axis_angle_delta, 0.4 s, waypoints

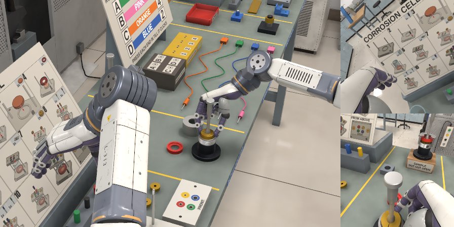R 432 -606 72, 5 52 -85, 99 -11 0, 18, tips 15 23 124, 15 67 125, 6 45 63, -11 42 56, -22 42 51. L 598 -114 301, 0 0 -100, -100 0 0, 96, tips 15 12 123, 21 -106 124, 4 -106 125, -13 -107 122, -28 -104 102. Base. Camera 269 607 977, 18 -80 -57, -97 -24 3

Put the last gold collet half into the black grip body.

right position: 0.0 0.0 0.0; gripper: 2.6; thumb: 0.1 -1.0 0.2; index: 0.0 1.6 0.2; middle: 0.0 -0.1 0.5; ring: 0.0 -0.1 0.2; little: 0.1 -0.1 0.1
left position: 0.0 0.0 0.0
base: 0.0 0.0 0.0
